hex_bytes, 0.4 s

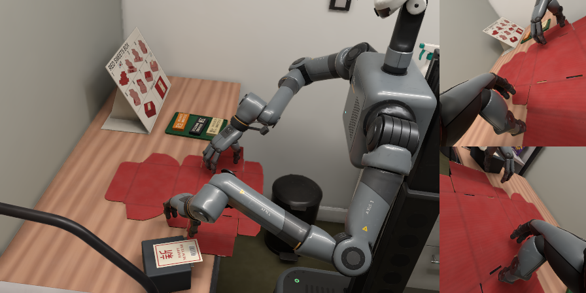R 69 887 1195, 4 100 6, -88 7 -47, 74, tips 17 4 124, 28 93 125, 6 94 125, -17 95 121. L -45 882 904, -10 99 12, 52 15 -84, 63, tips 17 -7 124, 27 -87 125, 6 -87 125, -16 -86 121. Base. Camera 931, 3 56 82, 100 -6 0

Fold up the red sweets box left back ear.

9AF8848CE7818655AF2C180075A7E77FD8487E980082F7F380080080077E6B37FAA2A8E1A5268F8008097F77FA7FC7F68007FC7F4800800800800800800
